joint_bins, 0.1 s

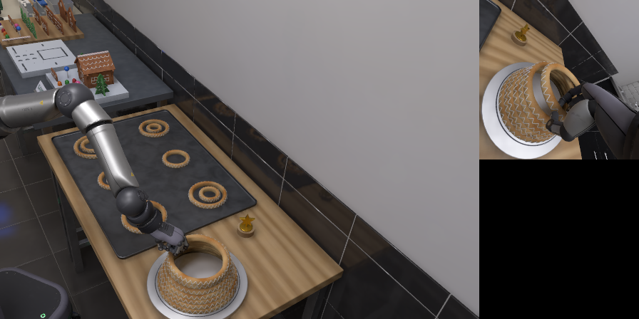R joints 150 59 -95 77 -89 38 98, 44 -727 119, 0 0 -100, 26 -97 0, 5, tips 15 27 90, 15 50 92, 6 38 53, -9 36 47. Torso joints 773. Base. Camera -652 -1095 1022, 77 23 -60, 35 -93 9

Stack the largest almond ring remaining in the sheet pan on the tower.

128 129 128 127 129 128 127 0 128 128 128 128 128 128 128 128 128 128 128 128 128 128 128 128
